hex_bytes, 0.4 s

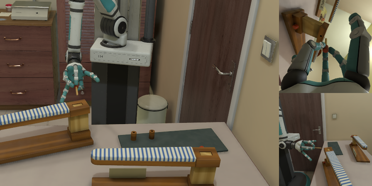R -236 637 1343, 21 17 -96, -52 -81 -25, 13, tips 0 -14 146, 90 -29 144, 8 12 146, -9 12 146, -100 -32 140. Base. Camera 1629, 3 44 90, 100 -6 0

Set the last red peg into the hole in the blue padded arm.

7637608BD8107DE806FF8800800800800800800800800800800800800800800800800800800
